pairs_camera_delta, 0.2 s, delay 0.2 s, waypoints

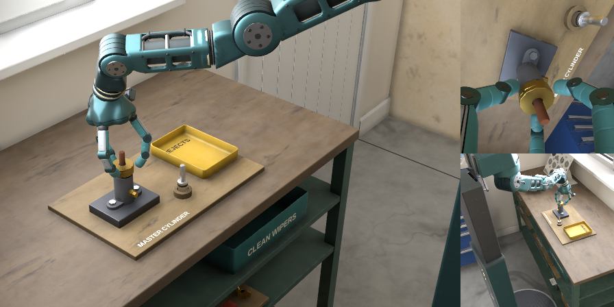R -219 22 1558, 16 93 33, 64 16 -75, 49, tips 0 -34 152, 28 16 152, -28 16 152. Base. Camera 979, 2 -84 -54

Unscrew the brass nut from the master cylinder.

position x=+0 y=+0 z=-1 rotation rx=-1.5 ry=+46.3 rz=+29.5 grip=+5 thumb thumb_x=+0 thumb_y=-1 thumb_z=+1 index index_x=+3 index_y=+2 index_z=+1 middle middle_x=-3 middle_y=+2 middle_z=+0 | base forward=+0 left=+0 turn_left=+0.0
